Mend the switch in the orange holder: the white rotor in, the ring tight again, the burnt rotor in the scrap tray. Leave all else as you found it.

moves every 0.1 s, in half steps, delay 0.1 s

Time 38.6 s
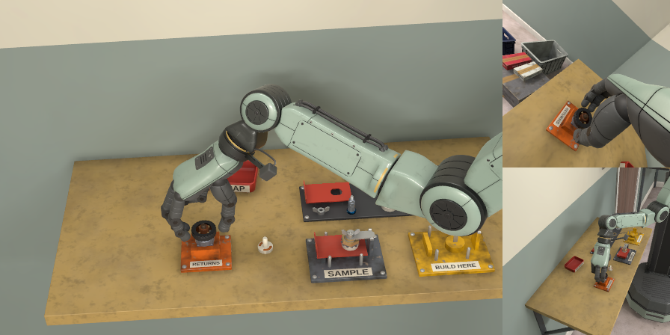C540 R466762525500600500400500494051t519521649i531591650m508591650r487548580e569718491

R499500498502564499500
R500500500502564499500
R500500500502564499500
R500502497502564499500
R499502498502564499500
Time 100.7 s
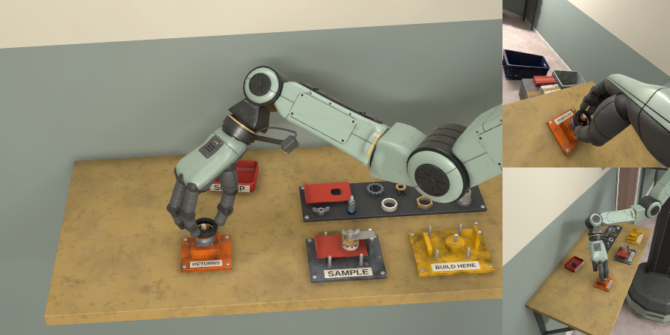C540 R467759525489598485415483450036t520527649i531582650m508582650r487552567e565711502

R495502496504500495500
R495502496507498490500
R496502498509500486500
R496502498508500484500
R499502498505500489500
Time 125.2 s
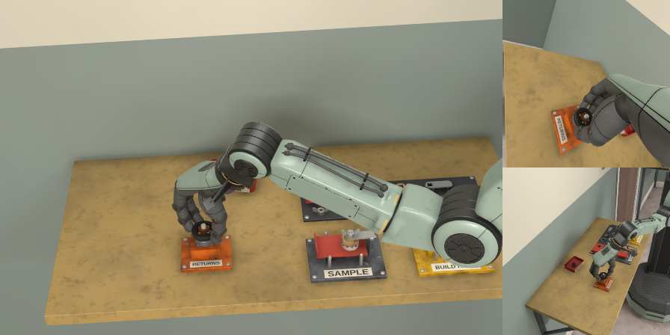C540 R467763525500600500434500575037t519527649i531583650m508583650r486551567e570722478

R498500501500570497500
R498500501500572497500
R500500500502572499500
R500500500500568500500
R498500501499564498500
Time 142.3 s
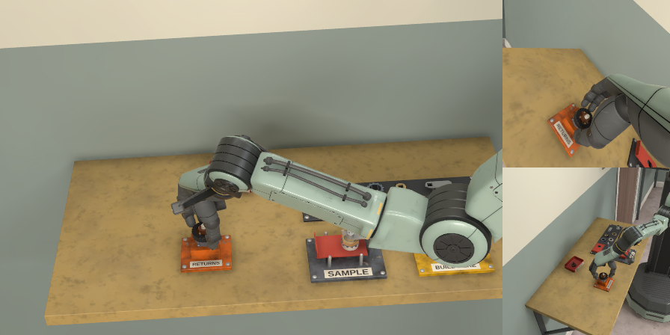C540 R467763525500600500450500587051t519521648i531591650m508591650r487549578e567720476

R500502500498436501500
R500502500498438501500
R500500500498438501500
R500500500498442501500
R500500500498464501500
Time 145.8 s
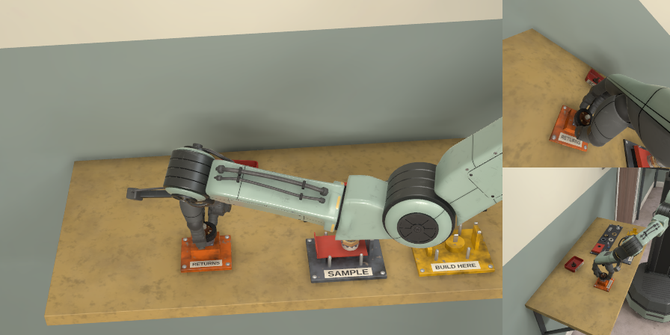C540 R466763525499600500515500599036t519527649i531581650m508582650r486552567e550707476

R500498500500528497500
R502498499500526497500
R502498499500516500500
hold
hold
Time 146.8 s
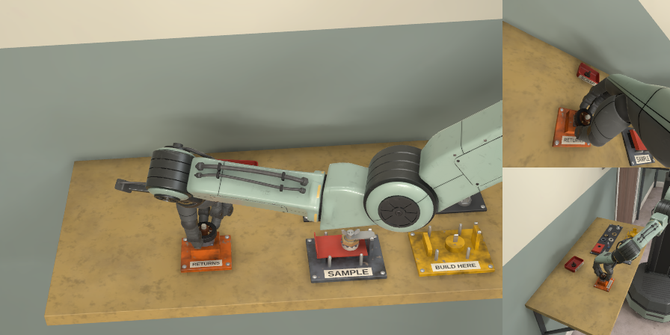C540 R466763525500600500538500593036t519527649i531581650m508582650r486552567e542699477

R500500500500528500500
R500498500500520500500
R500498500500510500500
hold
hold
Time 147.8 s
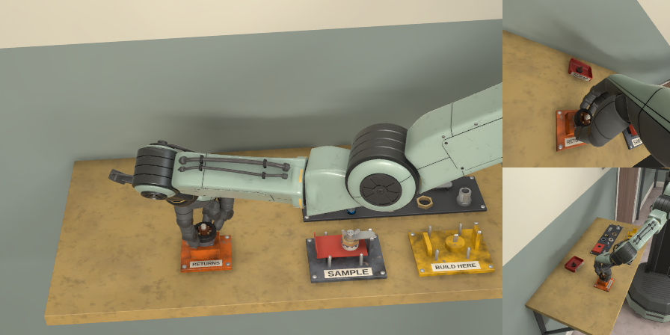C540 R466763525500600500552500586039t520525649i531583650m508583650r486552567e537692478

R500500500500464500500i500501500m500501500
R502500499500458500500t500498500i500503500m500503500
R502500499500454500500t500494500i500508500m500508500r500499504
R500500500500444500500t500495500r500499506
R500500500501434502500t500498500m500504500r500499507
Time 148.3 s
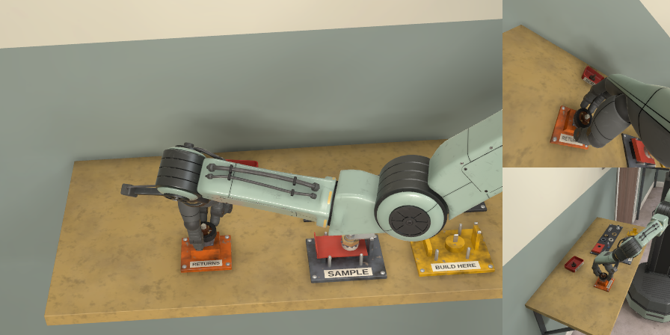C540 R466763525501600499511501599051t520520649i531590650m508591650r487551570e551709476

R500500500501428502500r500499507
R501502502500428500500t500501500i499500500r500499506
R500502500500428500500r500498505
R500500500500430503500
R500500500500432503500
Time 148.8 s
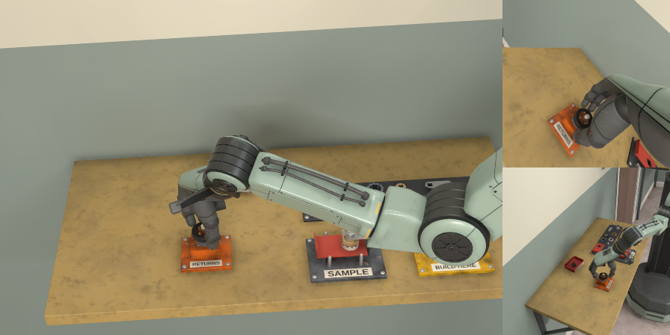C540 R466763525501600500451500587051t520521649i530591650m508592650r487549579e565719476

R500500500498434501500
R500500500498436501500
R500502500498444501500
R500502500498470501500
R500500500498492501500
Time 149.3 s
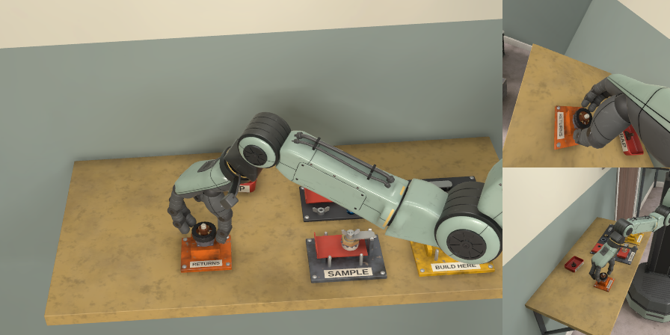C540 R466763525500600501412500548051t520521649i530591650m508592650r487548580e573723481

hold
hold
Rt500503500i500498500m500497500
Rt500505500i500495500m500494500
R500500500500502500500t500505500
R500500500500506500500t500504500i500495500m500494500
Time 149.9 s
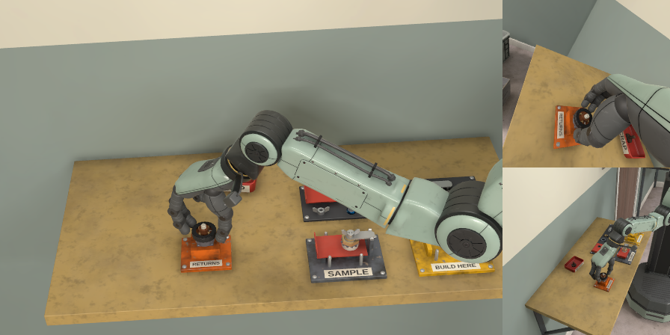C540 R466763525500600500412500547047t520523649i530589650m508589650r487548580e573723481

R500500500500516500500t500504500i500495500m500494500
R500500500500524500500t500499500i500495500m500494500
R500500500502528499500t500501500i500499500m500499500
R499500498500530497500t501513498i500495499m500495498r500501498
R500500497500530500500t502526493i499490497m500490495r500500496
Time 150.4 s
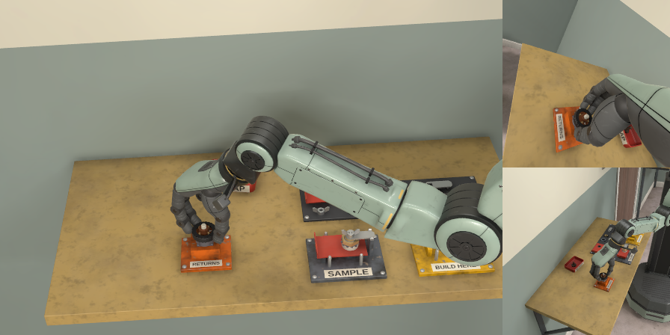C540 R466763525500600500421500561040t519525649i531584650m508582651r487548580e572723479

R502500499500530500500t504533490i498486496m499485494
R500500500500528500500i498486496r500500496
R498500501500526500500t506531491i498484496m499483494r500500497
R501498502500518500500t508531491r500500497
R501498502t510531491r500501497
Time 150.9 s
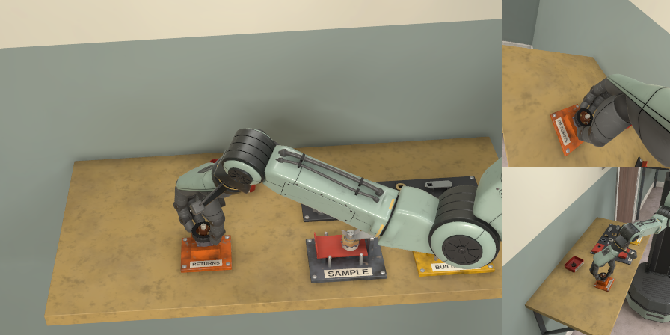C540 R466763524500600500440500580035t514528648i531582649m508583650r487548574e569721477

Rt512532491m499482494r500501497
hold
R501500502502504499500t513532490r500501497
R501500502500514500500
R501500502500524500500
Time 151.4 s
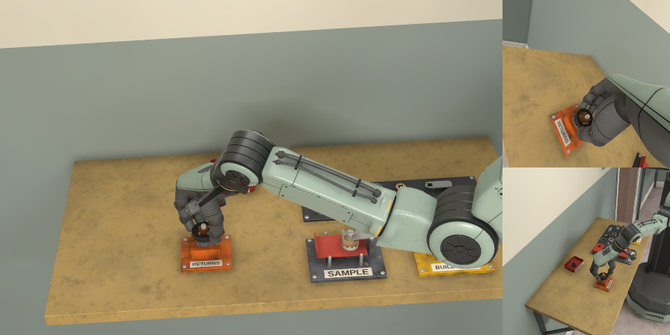C540 R466763525500600500442500581035t514528648i532582649m508583650r487550570e569721477

R501500502500530500500t514532490m499482493r500502498
R499500498500528500500
R497500500500518500500
Rt517532490i496485496m499484494
hold
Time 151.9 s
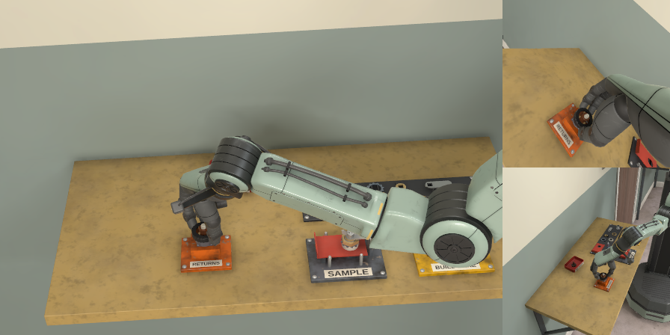C540 R467763525499600500459500591034t512529648i532582650m508581650r486552567e565719476

Rt519533490
Rt515525494i497489497m499488496
Rt505509499i499496499m500496499
R497500500500506500500t500499500i501500500m501500500
Ri500501500m500501500
R499500498t501500500i500501500
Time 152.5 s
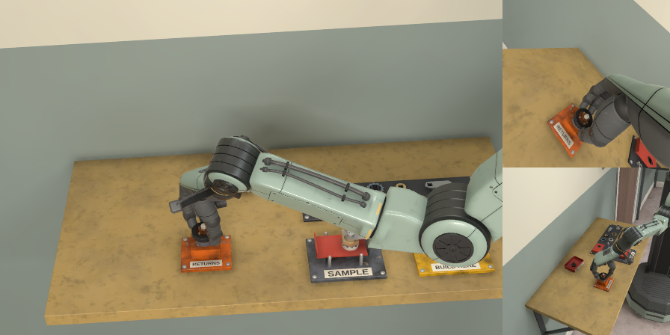C540 R466763525499600500460500592037t510526648i532583650m508582650r486552567e565719476

Rt502500500i500501500m500501500
R499498498t502498500i500503500m500503500
R500488500t505494500i500508500m500508499r500498504
R500474500t507491500i499510500m500511499r500497507
R500452497499498498500t506491500i499511500m500511499r500497509
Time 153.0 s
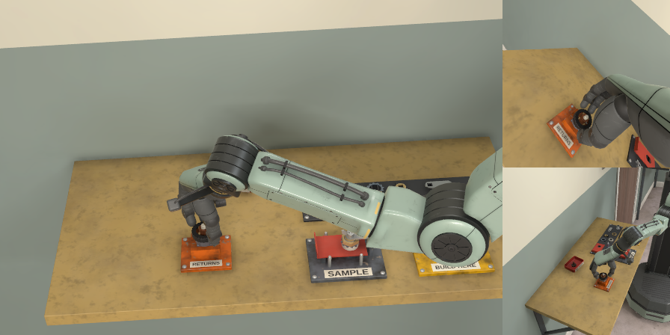C540 R466761525499600500461500592047t514522648i532589650m508588650r487551569e565719476

R501434494t504491500i499511500m500510500r500499507
R500428483500498500500t502491500i499511500m500510500r500500505
R502434472t501490500i500511500m500510500r500500503
R502452472502498499500t500492500i500507500m500508500
R500472480r500500501
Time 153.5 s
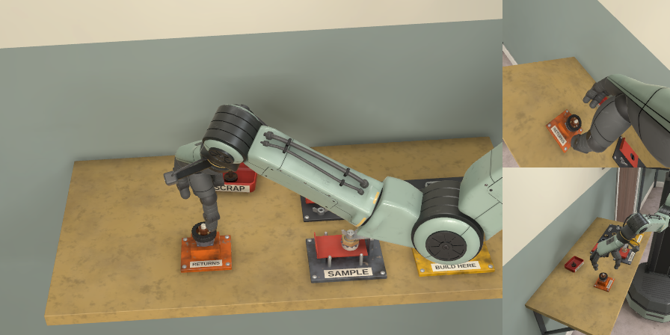C540 R467744520499600500459500591078t519508648i531606650m508605649r487549579e562717475

R500488490r500500501
hold
R500500500
hold
hold
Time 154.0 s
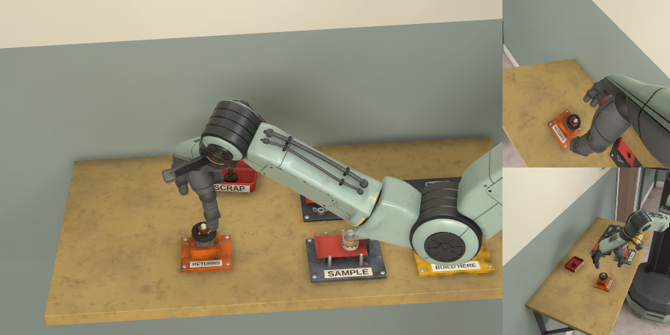C540 R467742519500600500459500591084t519504648i531608650m508608650r487549580e561717474

hold
hold
hold
hold
hold
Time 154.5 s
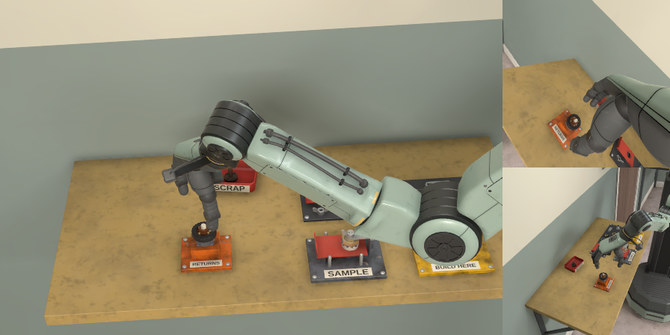C540 R467742519500600500459500591084t519504648i531608650m508608650r487549580e561717474

done
